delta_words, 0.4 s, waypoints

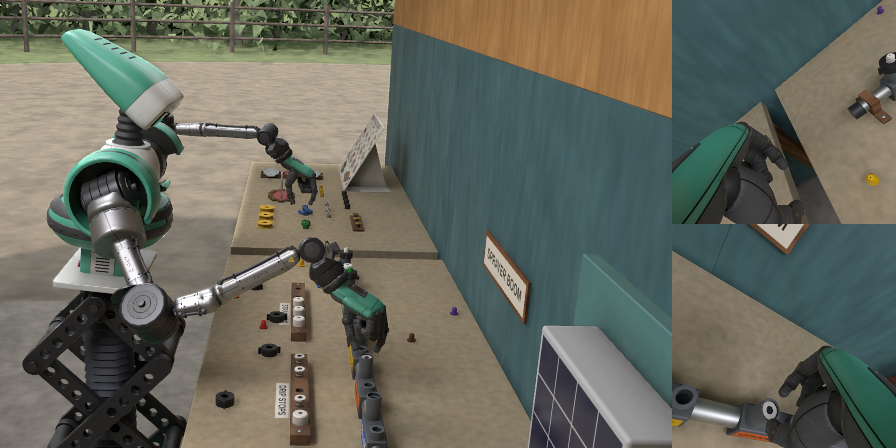R 89 665 1437, 5 100 -4, 97 -6 -23, 15, tips 15 26 124, 15 68 125, 7 43 70, -10 41 62, -21 40 56. L -76 603 2300, 1 100 0, -100 1 -5, 23, tips 15 -20 124, 15 -73 125, 7 -43 74, -10 -40 66, -21 -39 60. Base. Camera 1632, 1 28 96, 100 -4 0

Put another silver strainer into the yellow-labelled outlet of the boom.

R left 61 up 1 away 20 tipaway 1 ccw 2 tipleft 1 open 3t500498500i500502500m500500503r500500502l500500502 L right 0 open 1t500500500i500500500m500500499r500501499l499500499 B500500500
